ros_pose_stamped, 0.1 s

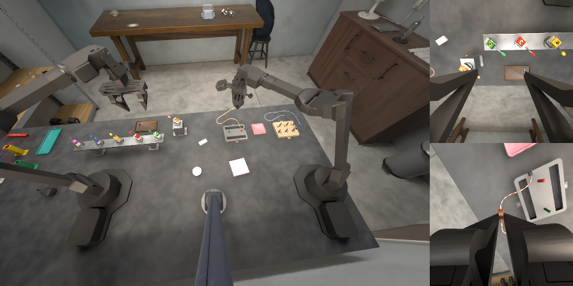R 454 -134 105, 2 -2 -100, -97 26 -3, 6. L 331 301 234, -1 -3 -100, -2 100 -3, 66. Camera -92 -2 653, 51 -1 -86, -2 -100 0
right_pose: {position: {x: 0.4542, y: -0.1344, z: 0.1049}, orientation: {x: -0.610, y: 0.792, z: -0.015, w: 0.004}}
right_gripper: {position: 0.0062}
left_pose: {position: {x: 0.3310, y: 0.3009, z: 0.2338}, orientation: {x: 0.009, y: -1.000, z: 0.014, w: 0.007}}
left_gripper: {position: 0.0660}

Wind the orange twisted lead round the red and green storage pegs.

right_pose: {position: {x: 0.4529, y: -0.1026, z: 0.1572}, orientation: {x: -0.627, y: 0.778, z: -0.011, w: 0.046}}
right_gripper: {position: 0.0016}
left_pose: {position: {x: 0.3311, y: 0.3007, z: 0.2339}, orientation: {x: 0.009, y: -1.000, z: 0.014, w: 0.007}}
